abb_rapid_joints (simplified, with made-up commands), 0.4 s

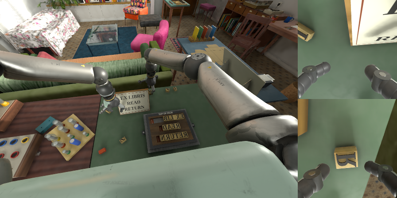R joints 85 7 -107 46 -72 7 116, 667 -106 56, 3 0 -100, 96 26 3, 47, tips 0 -33 145, 23 102 129, 0 31 147, -23 102 129. L joints 105 27 -128 108 -58 4 -112, 487 160 85, 0 2 -100, -16 -99 -2, 46, tips 0 33 145, 23 -102 129, 0 -31 147, -23 -98 133. Torso joints 786. Base. Head -9 54. Camera 129 -10 682, 57 -9 -81, -15 -99 0
T_ROB_R: MoveAbsJ [85.0,6.6,-106.8,46.0,-72.3,7.2,116.3], v10, fine, tool0;
T_ROB_R: g_MoveTo 47.0;
T_ROB_R: Set_thumb [0.0,-33.5,145.2];
T_ROB_R: Set_index [23.0,102.5,129.2];
T_ROB_R: Set_middle [0.0,31.2,147.0];
T_ROB_R: Set_ring [-23.0,102.5,129.2];
T_ROB_L: MoveAbsJ [105.3,27.1,-127.6,107.8,-58.2,3.8,-111.9], v10, fine, tool0;
T_ROB_L: g_MoveTo 46.5;
T_ROB_L: Set_thumb [0.0,33.2,145.2];
T_ROB_L: Set_index [23.0,-102.4,129.2];
T_ROB_L: Set_middle [0.0,-31.0,147.1];
T_ROB_L: Set_ring [-23.0,-97.9,133.4];
Set_torso [786.2];
Set_base [0.0,0.0,0.0];
Set_head [-8.7,54.3];

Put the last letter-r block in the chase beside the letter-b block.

T_ROB_R: MoveAbsJ [85.0,6.6,-106.8,45.9,-72.3,7.3,116.2], v10, fine, tool0;
T_ROB_R: g_MoveTo 47.3;
T_ROB_R: Set_thumb [0.0,-33.8,145.3];
T_ROB_R: Set_index [23.0,102.7,129.7];
T_ROB_R: Set_middle [0.0,31.5,147.0];
T_ROB_R: Set_ring [-23.0,102.7,129.7];
T_ROB_L: MoveAbsJ [103.5,34.2,-130.6,99.9,-56.5,4.1,-152.5], v300, fine, tool0;
T_ROB_L: g_MoveTo 46.6;
T_ROB_L: Set_thumb [0.0,32.7,145.2];
T_ROB_L: Set_index [23.0,-102.2,129.3];
T_ROB_L: Set_middle [0.0,-30.4,147.0];
T_ROB_L: Set_ring [-23.0,-101.3,130.2];
